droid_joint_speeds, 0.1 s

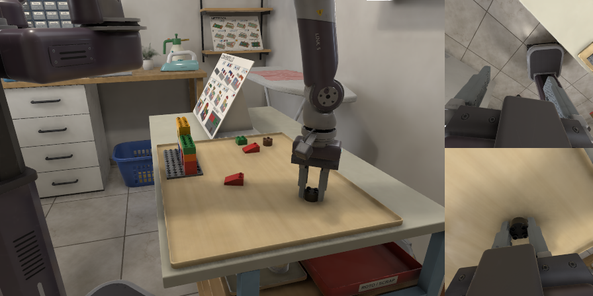R joints 61 74 9 85 1 12 -70, 258 -538 21, 0 1 -100, 14 -99 -1, 30. L joints 12 6 40 93 0 41 -27, 411 261 311, -1 0 -100, -27 -96 0, 94. Torso joints 832. Base. Camera -341 -677 362, 79 49 -37, 52 -85 -2

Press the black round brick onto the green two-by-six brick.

[-0.04, -0.23, 0.05, 0.22, -0.01, -0.04, 0.01, 0.80, 0.00, 0.00, 0.00, 0.00, 0.00, 0.00, -0.01, 0.00, 0.001, 0.000, 0.000, 0.00]
